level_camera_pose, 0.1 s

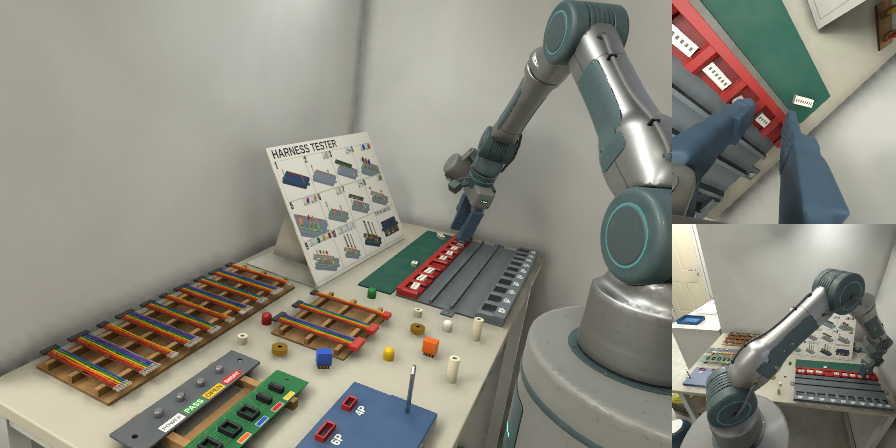R 357 416 1318, -16 94 31, -11 -32 94, 37. Base. Camera 466, 3 31 95, 100 -8 0
R589604579484594531489468594037 B500500500

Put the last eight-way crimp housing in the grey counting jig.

R589604580493597525446475580039
